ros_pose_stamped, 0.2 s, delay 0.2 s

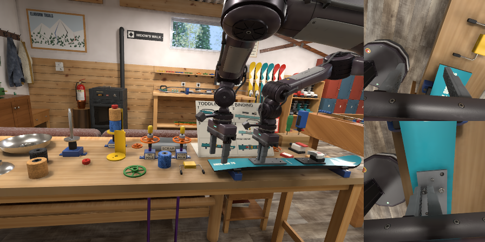R 448 88 70, 0 -1 -100, 94 -34 0, 9. L 449 326 124, 0 0 -100, 99 -13 0, 68. Base. Camera -4 725 385, 85 -46 -24, -46 -88 6
right_pose: {position: {x: 0.4485, y: 0.0883, z: 0.0702}, orientation: {x: 0.817, y: 0.576, z: -0.003, w: 0.001}}
right_gripper: {position: 0.0092}
left_pose: {position: {x: 0.4488, y: 0.3262, z: 0.1242}, orientation: {x: 0.751, y: 0.660, z: -0.001, w: 0.000}}
left_gripper: {position: 0.0678}
base: {forward: 0.0000, left: 0.0000, turn_left: 0.000}

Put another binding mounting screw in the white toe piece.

right_pose: {position: {x: 0.4486, y: 0.0867, z: 0.0801}, orientation: {x: 0.817, y: 0.576, z: -0.003, w: 0.001}}
right_gripper: {position: 0.0203}
left_pose: {position: {x: 0.4489, y: 0.3262, z: 0.1241}, orientation: {x: 0.751, y: 0.660, z: -0.001, w: 0.000}}
